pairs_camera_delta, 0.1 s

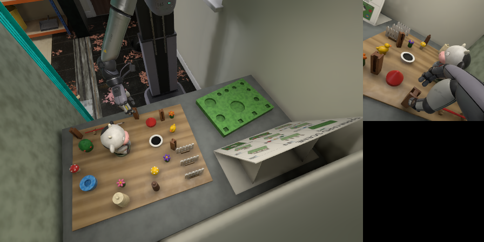R -219 -62 754, 31 48 82, 10 84 -53, 36, tips 13 15 104, 20 64 105, 5 64 105, -8 34 55. Base. Camera 702, 1 -54 -84

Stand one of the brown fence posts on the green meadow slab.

position x=-1 y=+11 z=+18 rotation rx=+0.2 ry=+0.3 rz=+0.8 grip=+1 thumb thumb_x=+0 thumb_y=+0 thumb_z=+0 middle middle_x=+0 middle_y=+0 middle_z=+0 ring ring_x=+0 ring_y=+0 ring_z=+1
